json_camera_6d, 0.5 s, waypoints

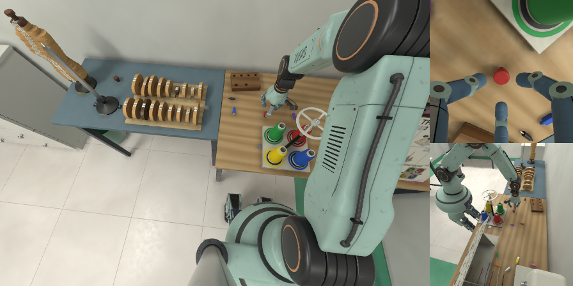R 263 -165 787, 0 37 93, -99 13 -5, 44, tips 0 -30 147, 26 15 147, -26 15 147. Base. Camera 740, 0 -36 -93
{"arm": {"position": [0.263, -0.165, 0.787], "rotation": [0.138, 0.922, -0.362, -0.990, 0.128, -0.050], "gripper": 0.044, "thumb": [0.000, -0.030, 0.147], "index": [0.026, 0.015, 0.147], "middle": [-0.026, 0.015, 0.147]}, "base": [0.000, 0.000, 0.000]}

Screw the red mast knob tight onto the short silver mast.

{"arm": {"position": [0.263, -0.159, 0.801], "rotation": [0.138, 0.922, -0.361, -0.990, 0.128, -0.050], "gripper": 0.044, "thumb": [0.000, -0.029, 0.147], "index": [0.026, 0.015, 0.147], "middle": [-0.026, 0.015, 0.146]}, "base": [0.000, 0.000, 0.000]}
